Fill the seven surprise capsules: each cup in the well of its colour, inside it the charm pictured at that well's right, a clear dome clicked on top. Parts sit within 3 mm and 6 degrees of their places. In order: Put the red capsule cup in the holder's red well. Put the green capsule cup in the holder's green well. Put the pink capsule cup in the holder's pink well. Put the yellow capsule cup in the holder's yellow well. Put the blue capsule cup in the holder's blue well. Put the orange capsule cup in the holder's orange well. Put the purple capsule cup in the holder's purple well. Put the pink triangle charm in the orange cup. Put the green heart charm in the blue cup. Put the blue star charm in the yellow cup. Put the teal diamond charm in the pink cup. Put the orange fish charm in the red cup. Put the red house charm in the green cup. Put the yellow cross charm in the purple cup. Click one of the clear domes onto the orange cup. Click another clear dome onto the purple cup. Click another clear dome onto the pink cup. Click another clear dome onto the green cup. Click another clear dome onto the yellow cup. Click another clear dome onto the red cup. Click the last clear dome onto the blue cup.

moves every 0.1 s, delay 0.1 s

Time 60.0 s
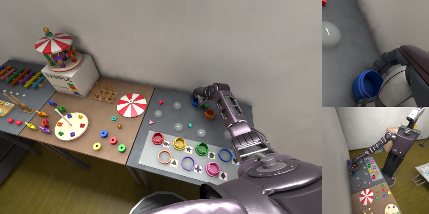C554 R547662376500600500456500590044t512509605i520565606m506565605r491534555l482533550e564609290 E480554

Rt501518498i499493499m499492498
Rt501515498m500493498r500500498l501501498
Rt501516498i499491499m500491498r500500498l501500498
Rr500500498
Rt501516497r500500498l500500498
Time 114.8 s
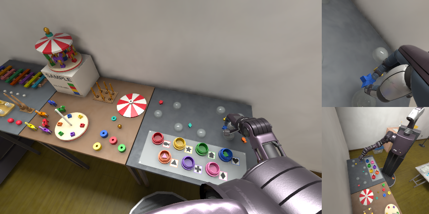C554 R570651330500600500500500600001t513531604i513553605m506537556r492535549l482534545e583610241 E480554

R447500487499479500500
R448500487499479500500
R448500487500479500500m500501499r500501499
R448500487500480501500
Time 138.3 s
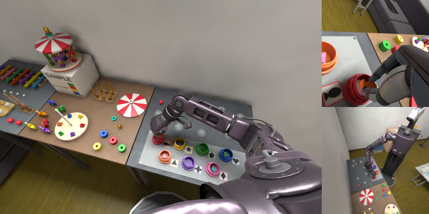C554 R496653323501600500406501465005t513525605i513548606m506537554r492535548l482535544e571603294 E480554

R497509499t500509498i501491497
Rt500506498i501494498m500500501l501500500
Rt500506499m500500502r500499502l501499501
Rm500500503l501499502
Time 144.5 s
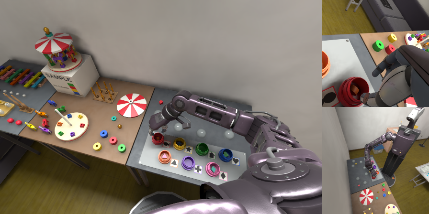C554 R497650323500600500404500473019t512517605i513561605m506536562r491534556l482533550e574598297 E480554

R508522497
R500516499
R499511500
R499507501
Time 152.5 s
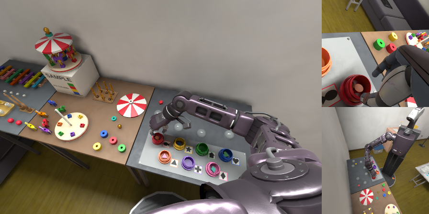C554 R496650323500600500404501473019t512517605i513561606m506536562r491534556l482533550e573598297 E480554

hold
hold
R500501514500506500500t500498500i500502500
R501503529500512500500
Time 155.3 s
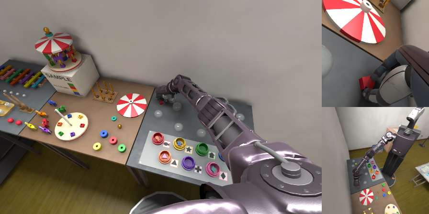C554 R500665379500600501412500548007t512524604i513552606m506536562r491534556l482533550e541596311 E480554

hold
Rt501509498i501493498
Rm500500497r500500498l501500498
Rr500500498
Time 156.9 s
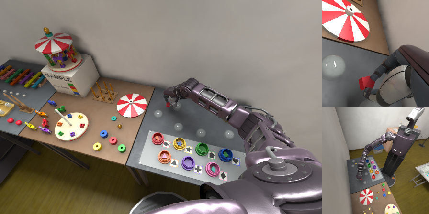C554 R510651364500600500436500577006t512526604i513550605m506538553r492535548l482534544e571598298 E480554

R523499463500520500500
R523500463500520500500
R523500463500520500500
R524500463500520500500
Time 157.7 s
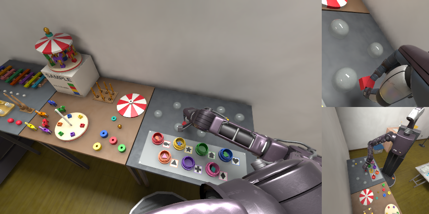C554 R529651335500600500486500599006t512526604i513551605m506538553r492535547l482535543e589600274 E480554

R523501463500520500500e513495471
R524501463500520500500
R524502464500520499500
R522504465499520499500e504502464
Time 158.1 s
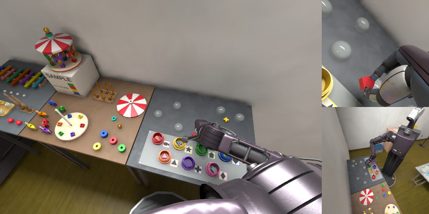C554 R539651321499600500512500599006t512526604i513551605m506538553r492535547l482535543e594598263 E480554

R517509472499516499500e497508463
R510515483
R504516493500503499500
hold
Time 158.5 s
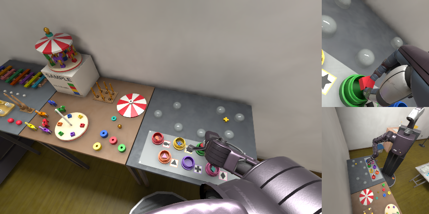C554 R546654311500600500533500594006t512526604i513551605m506538553r492535547l482535543e594600250 E480554

R499503500500500500500
R499500500
hold
hold
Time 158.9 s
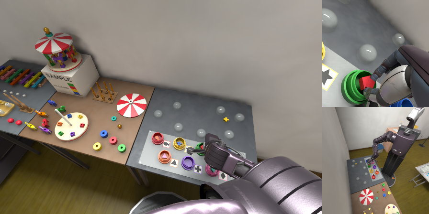C554 R546657310500600500533500594006t512526604i513551605m506538553r492535547l482535543e594600249 E480554

Rt501506498i501494498
Rt500502500i500498500
Rt500499500i500501500
Rt500497500i500503500
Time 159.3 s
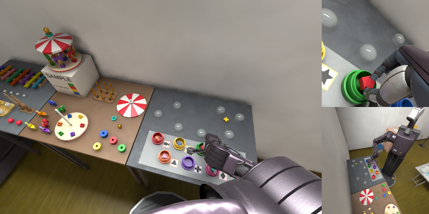C554 R546657310500600500533500594006t512525604i513551605m506538553r492535547l482535543e594600249 E480554

Rt500495500i500505500
Rt500491500i500510500m500499504r500500503l500500501
Rt500489500i499511500m500500505r500499503l501498504
Rt500488501i500511500m499500506r500499506l500499503
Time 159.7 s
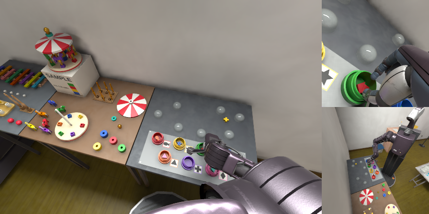C554 R546656310500600500533500594011t513523604i513556605m506537555r492535549l481535544e594600249 E480554

Rt500492501i500509500m499500505l501498503
Rt500500501i500502500m500499504r500499504l501499502
Rt500504500i500497500m500500503r500500502l501499502
hold
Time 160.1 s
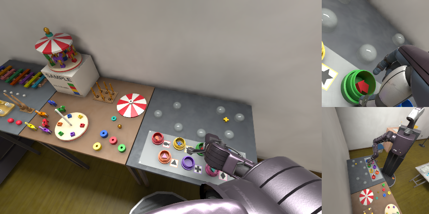C554 R546657310500600500533500594024t513514605i513565605m505536561r492534554l482532548e594600249 E480554

Rm500500501r500500501l500500501
Rl500500501
hold
Rt500501500l500501501
Rt500506499i500495499m500500499r500500499l500501500
Rt499500500i500501500m499500500r499500500l500500501
Rt500504499i500497500m500500499
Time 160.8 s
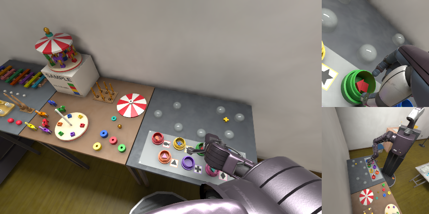C554 R546656310500600500533500594018t513518604i513561605m505536562r492534555l482533549e594600249 E480554

Rt501507499i501494500m500500497r500500498l500500498
R499499500t501506499l501500498
R499493500i500496500m500500497l501500498
R498486500t500501500i500498500m500500497r500500498l500500498e501499498
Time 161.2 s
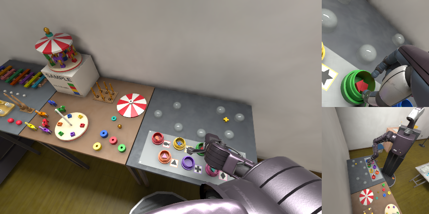C554 R547656310500600500533500594013t513522604i513559605m505536559r492534554l482533548e594600249 E480554

R497481501t499493501i499505500m500499503r500500502l500500502e485514476
R498482500m500500505r500500502e460532453
R500489499i499504500e461529458
Rm500501501r500500501l500500501e479514479
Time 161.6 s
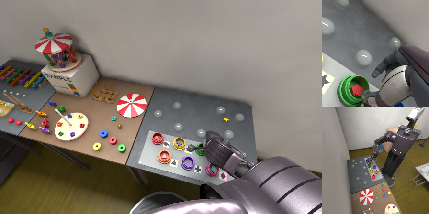C554 R546650310500600500533500594016t512519604i513560605m505536561r492534554l482533549e587606240 E480554

hold
hold
hold
R499499500m500500501
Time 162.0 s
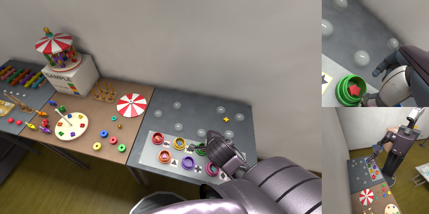C554 R546649310500600500533500594019t512517604i512562605m505537562r492534555l482533550e582609235 E480554

R498501498
R495511491
R491522483
R492526485
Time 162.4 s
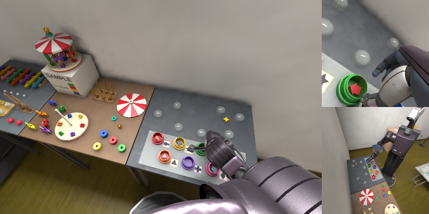C554 R546651309500600500533500594020t512517604i512562605m505536563r492534555l482533550e582609234 E480554

R496523492
R499517499
R500511501
R499506501
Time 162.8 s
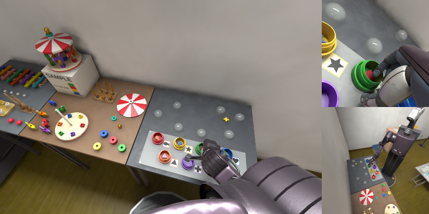C554 R544659305500600500533500594020t512517604i512562605m505536563r492534555l482533550e579610229 E480554

hold
R496502500
R493502500
hold
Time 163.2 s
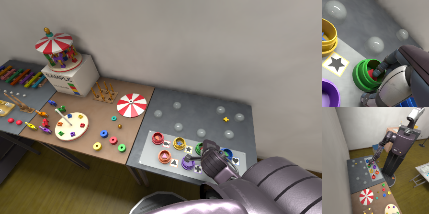C554 R544661305500600501533499594020t512517604i512562605m505536563r492534555l482533550e578611229 E480554

R496500500
R498490500i501500501
R500479502
R506471510e513495514
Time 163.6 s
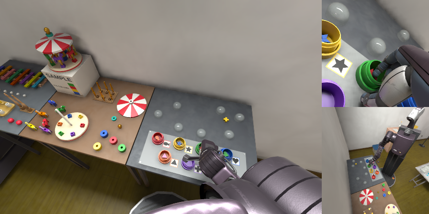C554 R543660305500600500533500594020t512517604i513562605m505536563r492534555l482533550e577611229 E480554

R512471517i500499500
R510480515
hold
hold
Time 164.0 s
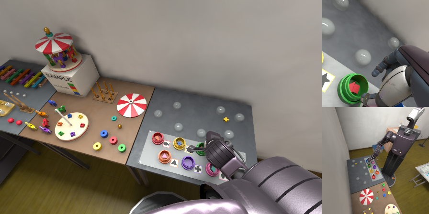C554 R546649310500600500533500594019t512517604i513561606m505536563r492534555l482533550e582609235 E480554

R499500500
hold
R504501506500497500500t500502500i499499499
R512502515500491500500
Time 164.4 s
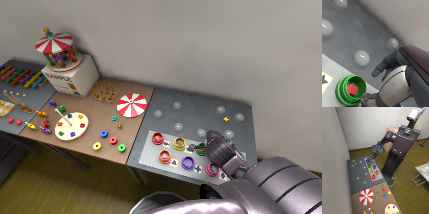C554 R546649310500600500533500594019t512517604i513561606m505536563r492534555l482533550e582609235 E480554

R520504523500486500500i500499500
R525505528500482500500
R527504530500480500500
R527503532500480500500
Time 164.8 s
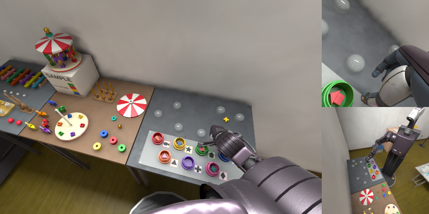C554 R553651317500600500517500598017t512519604i513560605m505536563r492534555l482533550e591603241 E480554

R526504531500481500500
R527504531500480500500
R527504531501480500500e522457539
R526504531501480500500
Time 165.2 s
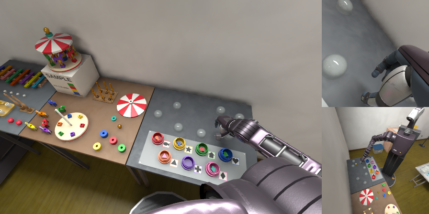C554 R564652330500600499490501600017t512519604i513560606m505536563r492534555l482533550e602589253 E480554

R523504528500482500500
R519502524500485500500
R517502520500487500500e499470537
R517502518500489500500e496482527
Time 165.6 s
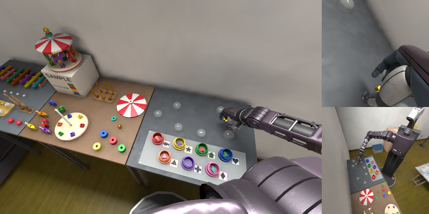C554 R573654341500600499466501594017t512519604i513560606m505536563r492534555l482533550e606572270 E480554

R519501519501490500500e495498515
R518501520501491499500e493517506
R511502514500492500500e494522498
hold
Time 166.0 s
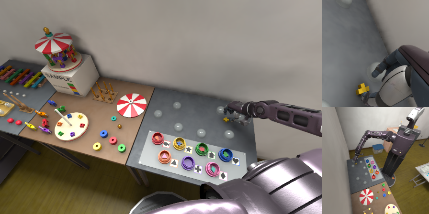C554 R581655348501600500453500588017t512519604i513560606m505536563r492534555l482533550e604570278 E480554

hold
hold
hold
hold
R499512500500499500500
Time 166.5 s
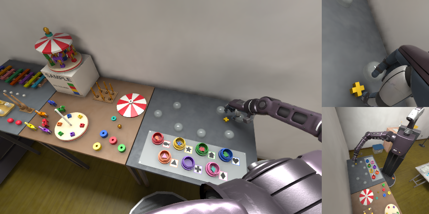C554 R582655350500600500450500586017t512519604i513560606m505536563r492534555l482533550e604573277 E480554

R498523500500498501500
R497526499
R498520499
R499511500
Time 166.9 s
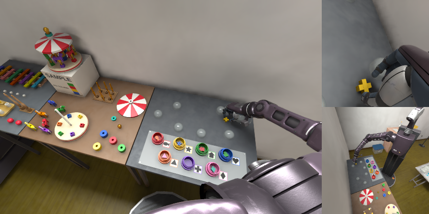C554 R582662350499600500448500586017t512519604i513560606m505536563r492534555l482533550e601581276 E480554

hold
R499500500
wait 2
Rt501505500i500494500
hold
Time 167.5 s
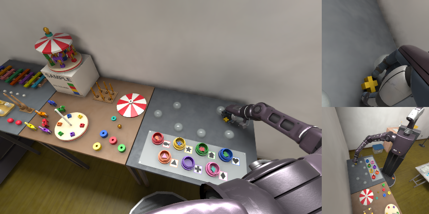C554 R582665350499600500448500586017t512519604i513560606m505536563r492534555l482533550e599584276 E480554

Ri500494500
Rt500504500i500494500
Ri500494500
Rt500504500i501493500
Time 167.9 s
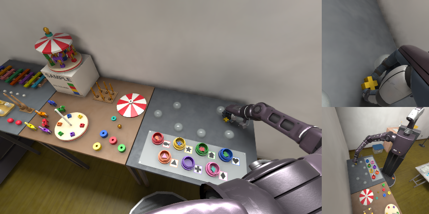C554 R582665350499600500448500586008t513524604i513553606m505537563r492534555l482533550e599584276 E480554

Rt500503499i501495498m500500499
Rt500508498i501492497m500500498r500501498l500500498
Rt501510497i501491496m500500497r500500497l501500498
Rt501511497i501491497
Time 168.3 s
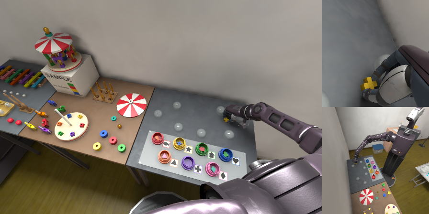C554 R582665350499600500448500586007t513524605i513550606m505537562r492534555l482533550e599584276 E480554

Rm500500497r500500498l501500498
Rr500500498
Rm500500497r500500498l500500498
hold
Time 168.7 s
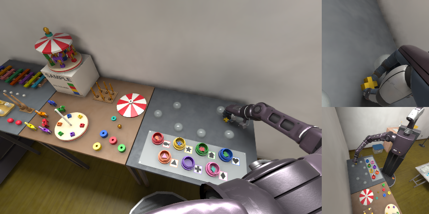C554 R582665350499600500448500586006t513525604i513550605m505537558r492534552l483533547e599584276 E480554

Rm500500497r500500498l500500498
R499497499
R498486499500498499500
R496474497500494499500m500500498r500501498l500501499
R489467489500489500500
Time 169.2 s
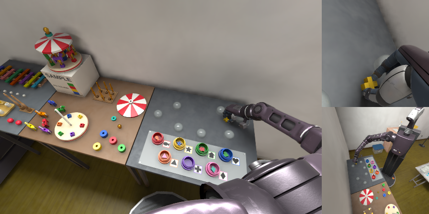C554 R582663350500600500448500585006t513525604i513550605m505537555r492533550l482533545e600582276 E480554

R480468480500484500500
R471478472500481500500
R465488467500479500500
R462496464499479500500m500501499r499501499l500501499e504485499
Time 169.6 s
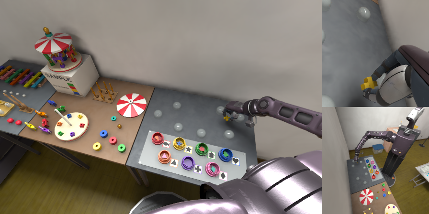C554 R576652344500600500433500574006t513525604i513550605m506537554r492534548l482534544e605569275 E480554

R462499463499479500500e502489501
R462500463500480500500e501493501
R462500463500480501500e501496500
R462500463500480501500e500499501
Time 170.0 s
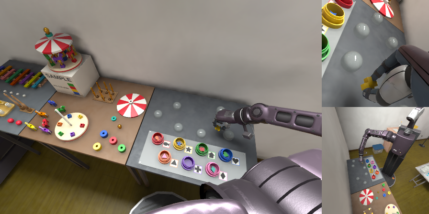C554 R562651330501600500415501553006t513525604i513550605m506538553r491535547l482535543e607564276 E480554

R462500463499479500500
R462500464499479500500
R462500464500480500500
R462500464500480500500
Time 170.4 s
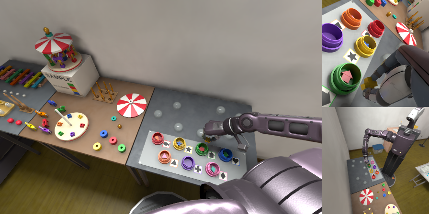C554 R547651315501600500404501527006t513525604i513550605m506538553r491535547l482535543e606565276 E480554

R462501463500480500500
R464502465499481500500
R469505470499483500500
R478512480500489500500
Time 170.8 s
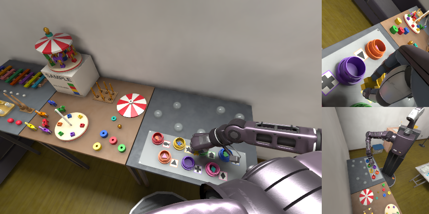C554 R533652301501600500400501501006t513525604i513550605m506538553r491535547l482535543e605574273 E480554

R488516489500494501500
R496513496
hold
R499501500
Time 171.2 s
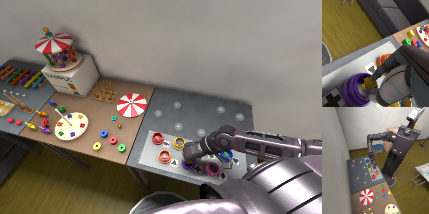C554 R528656296500600500401500490006t513525604i513550605m506538553r491535547l482535543e602583271 E480554

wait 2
Rt501505499i501496499
Rt499500500i500499500
Rt500498500i500502500
Rt500496500i499504500
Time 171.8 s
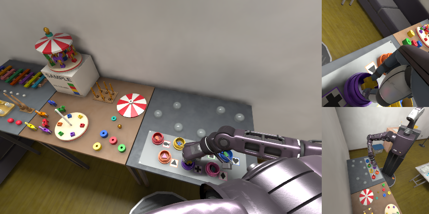C554 R528657296500600500400500490008t513524605i513551606m506538553r491535547l482535543e602583271 E480554

Rt500491500i499511500m500500502r500500501l500500501
Rt500490500i500512499m500501503l501498502
Rt500489500i500513499m500499504r500499505l500499504
Rt500488500i500513500m500499506r500499504l500499503
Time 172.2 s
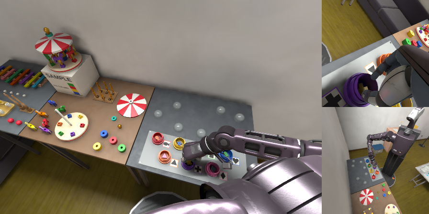C554 R528656296500600500400500490013t513521604i513556604m506538555r491535548l482534544e602583271 E480554

Rt500489501m500499506
Rt500498501i500499501r500500502l500500501
Rt500505501i500495501l501500501
Rt500506500m500500501r500500502l501500501
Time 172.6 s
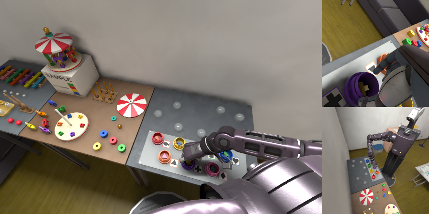C554 R528657296500600500400500490027t513511605i513566605m506537561r491534552l481533547e602583271 E480554

Rt500505500r500500502l500500501
Rr500500502l500500502
Rt500507499i500494499r500500501
Rt501508498i501491498m500500497r500500498l501500499
Rt501509498
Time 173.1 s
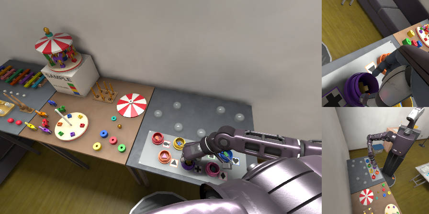C554 R528657296500600500400500490020t513517605i513561605m506537562r491534555l482533549e602583271 E480554

hold
Rt500503500i500497500m500500497r500500498l500500498
Rt500502500i500498500r500500498
Rt500501500i500499500m500500499r500501498
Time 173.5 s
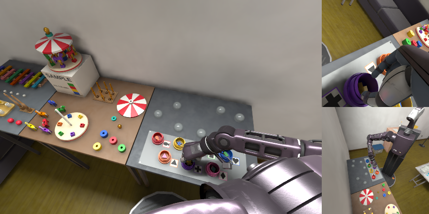C554 R528656296500600500400500490016t513520604i513559605m506537558r492534552l482533547e602583271 E480554

Ri499500500r500501500
R499497500t499500500m500500502r500500501l500500501
R499489500t500499500i500501500r500500502
R499483500m500500502l500500502
R499481500t500498500i500502500m500499503r500499503l501500503
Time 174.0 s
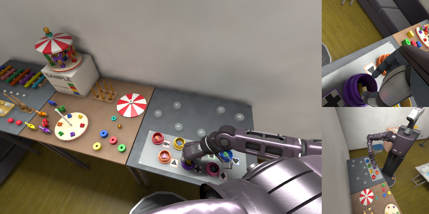C554 R528655296500600500400500490016t513520604i513559605m506537558r492534552l482533547e602582272 E480554

R499485500m500500503l501499502
R499492500r500500502l500500501
Rl500500501
hold
